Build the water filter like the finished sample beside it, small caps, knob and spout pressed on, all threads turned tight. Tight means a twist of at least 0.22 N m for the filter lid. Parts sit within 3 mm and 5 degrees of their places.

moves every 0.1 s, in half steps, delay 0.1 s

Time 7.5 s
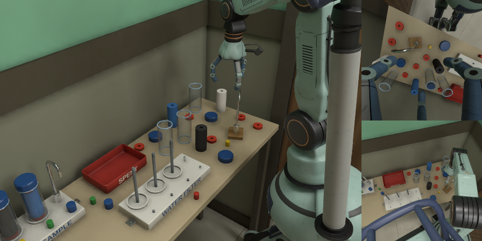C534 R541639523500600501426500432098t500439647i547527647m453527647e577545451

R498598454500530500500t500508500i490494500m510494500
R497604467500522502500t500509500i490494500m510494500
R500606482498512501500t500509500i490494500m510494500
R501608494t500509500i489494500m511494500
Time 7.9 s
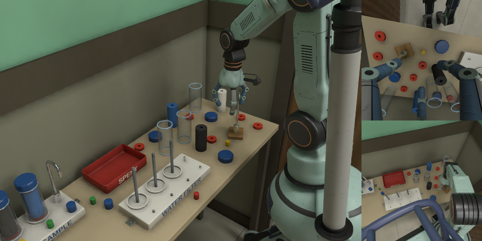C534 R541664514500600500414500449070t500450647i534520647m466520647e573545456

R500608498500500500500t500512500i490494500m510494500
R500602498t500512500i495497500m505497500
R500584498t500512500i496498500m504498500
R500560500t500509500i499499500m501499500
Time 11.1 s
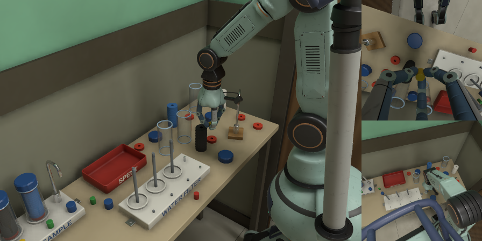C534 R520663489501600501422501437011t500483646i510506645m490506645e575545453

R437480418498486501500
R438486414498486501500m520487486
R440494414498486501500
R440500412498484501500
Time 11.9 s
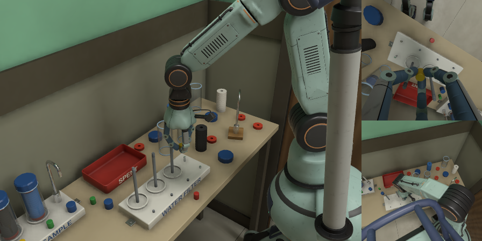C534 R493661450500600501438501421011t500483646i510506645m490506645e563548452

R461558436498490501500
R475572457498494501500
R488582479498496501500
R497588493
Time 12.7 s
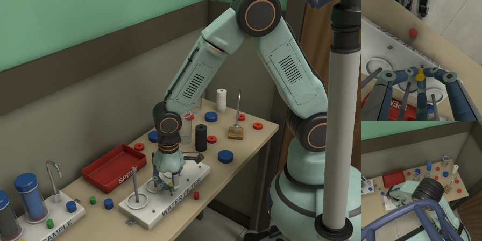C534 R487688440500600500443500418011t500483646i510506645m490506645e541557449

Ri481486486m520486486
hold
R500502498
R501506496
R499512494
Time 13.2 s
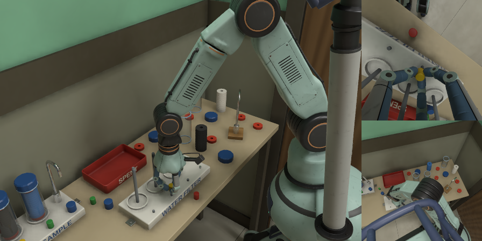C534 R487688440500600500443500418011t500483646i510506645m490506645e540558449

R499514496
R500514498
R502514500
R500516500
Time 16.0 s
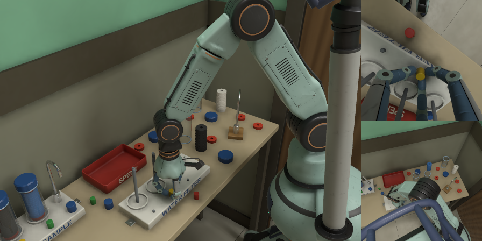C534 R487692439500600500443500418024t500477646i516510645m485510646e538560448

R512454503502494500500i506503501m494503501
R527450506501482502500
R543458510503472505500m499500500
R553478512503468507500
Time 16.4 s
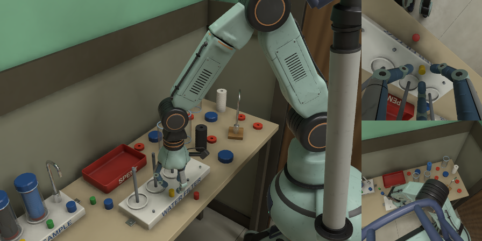C534 R492682440498600501451500413039t500472646i524514646m476514647e546555449

R557500513503466507500
R556522515503466507500
R553538512503468507500
R537544509501478504500
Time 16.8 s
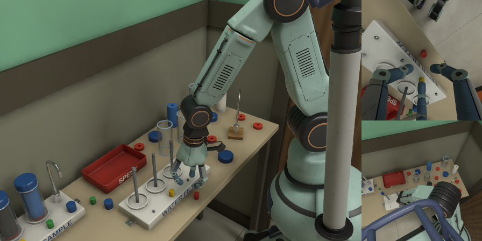C534 R503684444492600502474500403039t500472647i524514646m476514646e556550450

R521542505501488502500
R508526502502494500500
R502508500500498500500
hold
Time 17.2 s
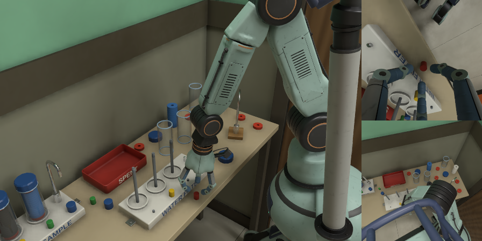C534 R507691444490599502483500401039t500472647i524514646m476514646e553552450

R500500500
R500504500t500505500i496498500m504498500
R499518498
R497534495t500505500i496498500m504498500
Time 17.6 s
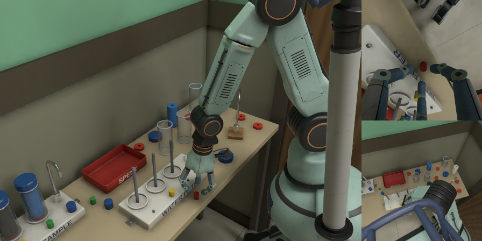C534 R507692444490599502483500401036t500474647i522513647m477513646e552552450

R499540496t500505500i496497500m504498500
R500534498t500505500i496497500m504498500
R500520500t500505500i496497500m504498500
R500506500t500505500i496498500m504498500
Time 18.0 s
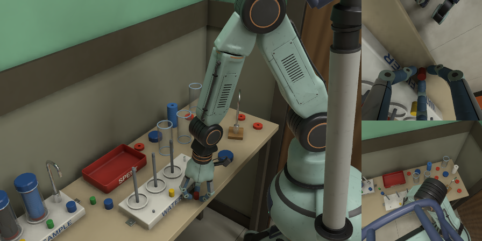C534 R507699444490599502483500401025t500481647i518510647m482511646e544556450

Rt500505500i496498500m504497500
Rt500505500i496498500m504497500
Rt500505500i496498500m504497500
Rt500501500i500500501m501500500
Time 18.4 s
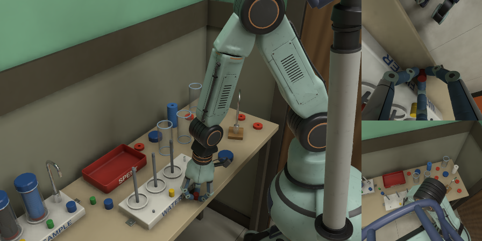C534 R507700444490599502483500401015t500486647i514508646m485508647e543556449

R498496501t500507496i491495495m509495495
R496476501t500514492i483490489m518490488
R492452498t500519488i476486483m524486483
R482428490t500518490i478487485m522487485
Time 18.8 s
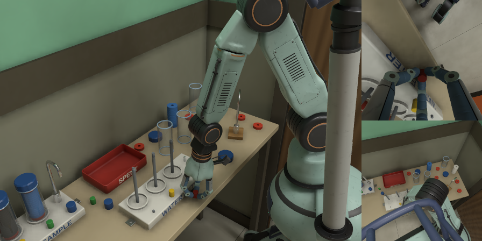C534 R507696444490599502483500401012t500487646i513507646m487508646e545555450

R466416480t500517490
R446424467
R428444457
R416472448
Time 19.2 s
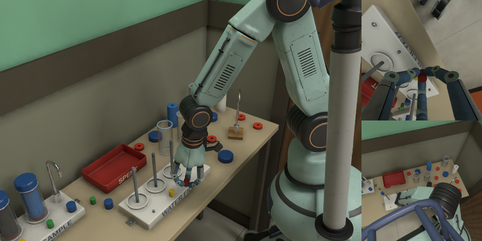C534 R498680438490599502483500401011t500488646i513507646m487508646e557550450

R412498445
R418524448
R428542457
R451548470
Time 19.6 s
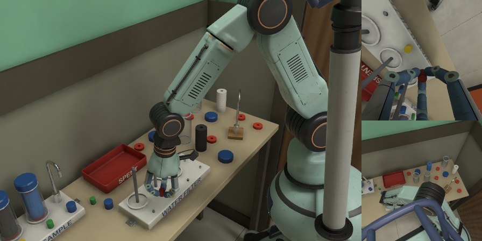C534 R480681427491600502483500401011t500488646i513507646m487508646e545555445

R475544486
R493524496
hold
R500500500
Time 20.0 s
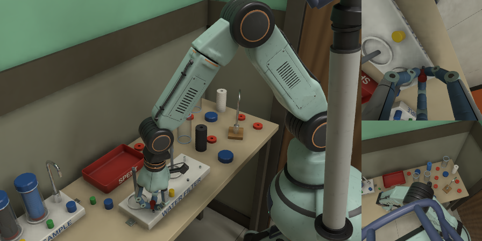C534 R475688424490600502483500401011t500488646i513507646m487508646e536561441

hold
R500502500
R502506500499500498500
R502512500495500495500i477488485
R500514500
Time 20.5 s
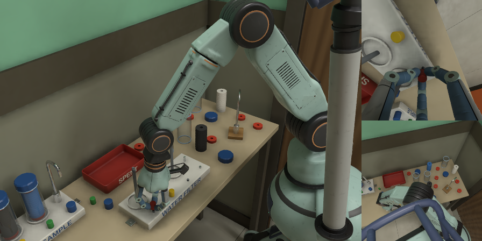C534 R475689424491600501483499401011t500488646i513507646m487508646e535562441

R500514500
R500514500
R500516500
R500516500
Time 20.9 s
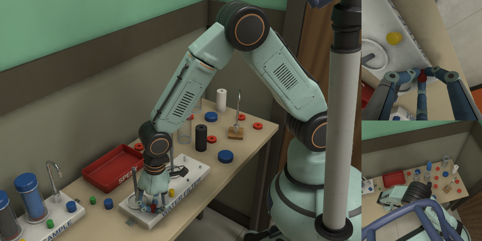C534 R475692424492600499483498401011t500488646i512507646m487508646e533563441

R500514500
R500518500500500498500
R500520500
Ri479487486
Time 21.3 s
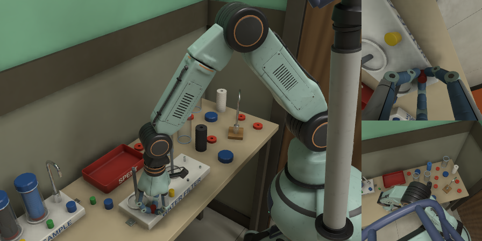C534 R475693424492600499483498401011t500488645i512507645m487508645e532564441

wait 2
R500510500t500524485i470483477m531482476
R500504500t500527482i468481472m533480472
R500510500i467481471m534480471
R500518500t500527481
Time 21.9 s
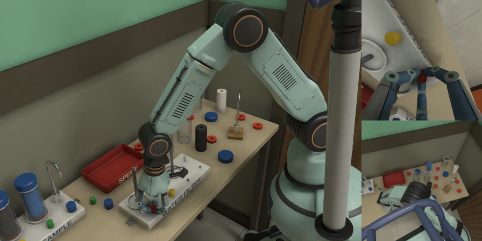C534 R475693424493600500483498401011t500488645i512507645m487508645e532564441

R500524500i467481472
R500528500t500527482
hold
hold
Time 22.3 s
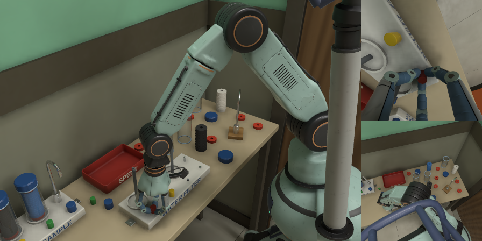C534 R475693424492600499483498401010t500489644i512507644m487508645e532564441

R496502499500500500500
hold
hold
hold
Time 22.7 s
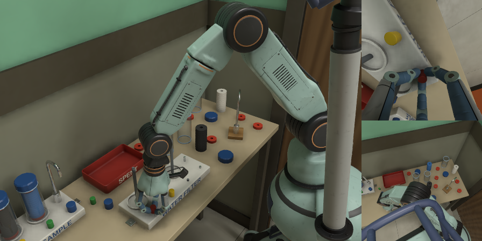C534 R475693424492600499483498401010t500489645i512507645m488508645e532564441

R498500500
hold
hold
hold
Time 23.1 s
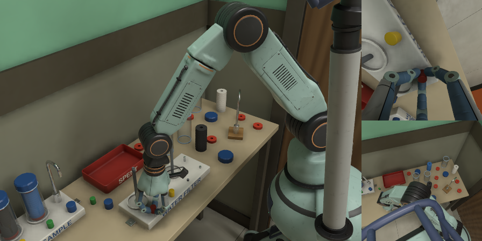C534 R475693424492600499483498401010t500488645i512507645m488508645e532564441

hold
R500500500
hold
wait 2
R500516500t500517490i478488485m522487485
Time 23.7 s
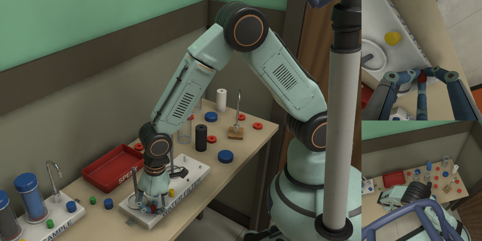C534 R475693424492600499483498401010t500488645i512507645m488508645e533564441

R502528500500502498500t500503498i496498498m504497498
R502528500t500498500i501501500m499501500
R500526500500500498500t500496501i503501501m497501501
R500522500t500495501i503501501m498501500
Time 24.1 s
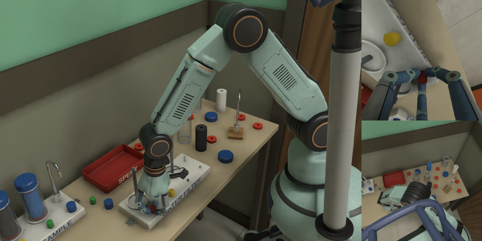C534 R475693424492600499483498402013t500488643i513508643m486509645e532564441

R500516500i503501502
R500504500t500495502i503501502m498501500
R500492500t500495503i504502503m498501501
R499480498t500496503i504502503
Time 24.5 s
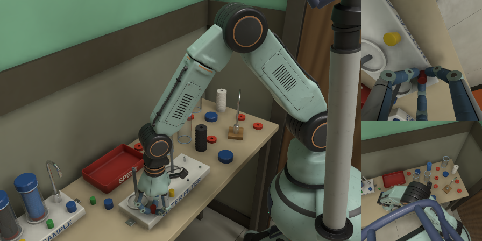C534 R475693424493600500483498402017t500485644i514508644m484510645e532564441

R499472498t500498501i502501501m500500501
R500470500t500498501m499500501
R500472500t500498500i501500500
R498484500
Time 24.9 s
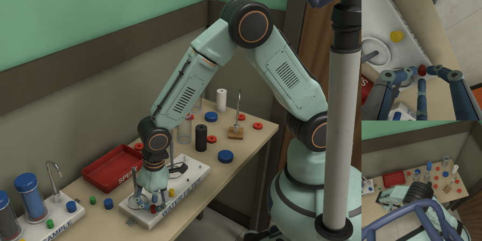C534 R475687424492600499483498402022t500481646i517510646m483510646e535562442

R500494500t500498500m499501500
R500500500i501501501
hold
Rt500504500i497499500m503498500
Ri496498500
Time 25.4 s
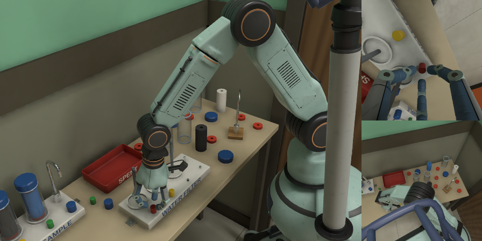C534 R474686424493600499483498402026t500479646i518510647m482511646e536561442

hold
Rt500504500i496498500m504498500
Rt500504500i496498500m504498500
Rt500504500i496498500m504498500
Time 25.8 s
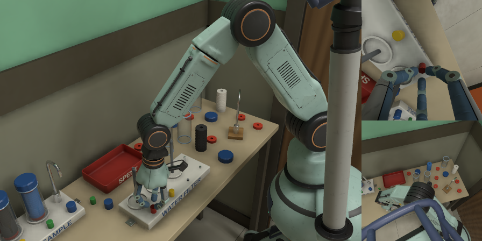C534 R474686424493600499483498402016t500484646i514508646m486508646e536561442

Rt500504500i496497500m504498500
Rt500504500i496497500m504498500
Rt500504500i496497500m504497500
Rt500504500i495498500m504497500
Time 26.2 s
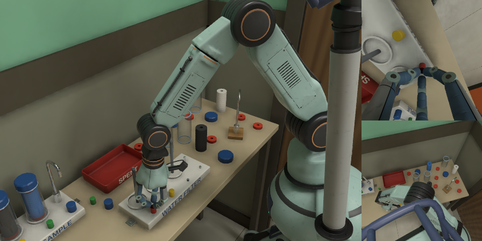C534 R474686424493600499483498402006t500489646i509505647m490506647e536561442

Rt500504500i495498500m504497500
Rt500504500i496498500m504497500
Rt500503499i495497498m504498498
Rt500504498i494496496m506497497
Rt500505498i493496496m506496496
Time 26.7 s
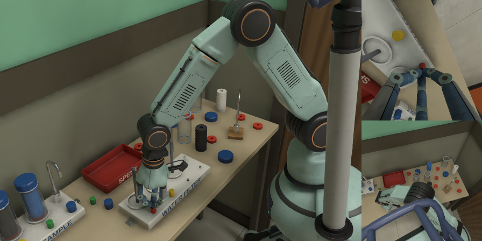C534 R474686424493600499483498402000t500493647i506504647m493504647e536561442

hold
hold
Rm506497497
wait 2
R500506500
R500514500
R500518500
R500524500t500504498i494497497
R498528500t500507496i491495495m509495495
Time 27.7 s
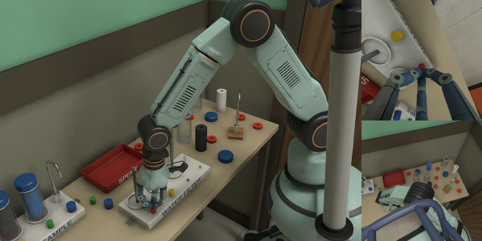C534 R475687423492600499483498402000t500493647i506503647m493504647e536561442

R498532500i491495496
R498534501
R500538502t500507497
hold
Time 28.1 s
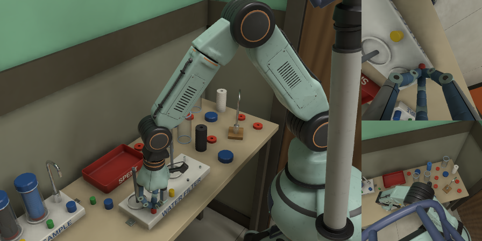C534 R475687423492600499483498402000t500492647i506503646m493504647e535562442

hold
R498520501
R498504501
R498500501
Ri490495495m510495495
